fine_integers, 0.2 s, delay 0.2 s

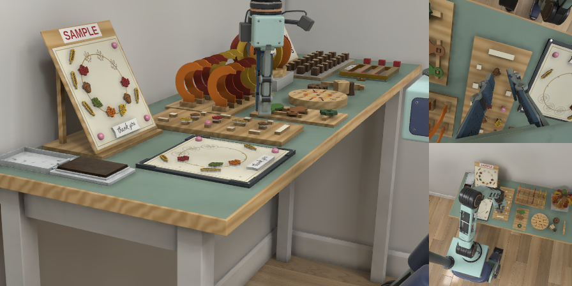R 435 -99 69, -1 -1 -100, -52 85 0, 30. Base. Camera -104 1221 401, 42 -86 -28, -90 -45 2
43467,-9863,6903,8501,-30170,74,3032,0,0,0

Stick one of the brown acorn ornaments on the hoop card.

43715,-10840,5861,9873,-29811,13,3033,4,-14,0
